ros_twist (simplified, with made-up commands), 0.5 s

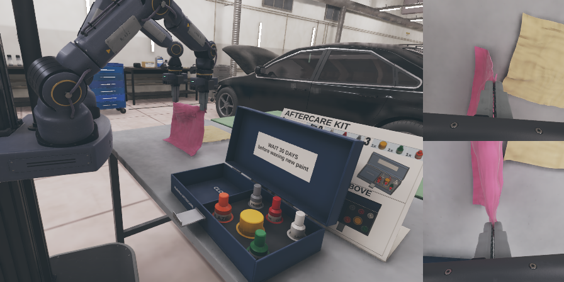R 539 6 203, 0 0 -100, 94 33 0, 2. L 474 216 204, 1 0 -100, 94 35 0, 2. Base. Camera 180 -953 403, 37 87 -32, 93 -37 4

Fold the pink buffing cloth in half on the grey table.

right_twist: {linear: {x: 0.111, y: -0.132, z: 0.110}, angular: {x: 0.00, y: 0.00, z: 0.13}}
right_gripper: {position: 0.000}
left_twist: {linear: {x: 0.074, y: -0.148, z: 0.111}, angular: {x: 0.01, y: 0.00, z: 0.09}}
left_gripper: {position: 0.000}
cmd_vel: {linear: {x: 0.000, y: 0.000}, angular: {z: 0.000}}
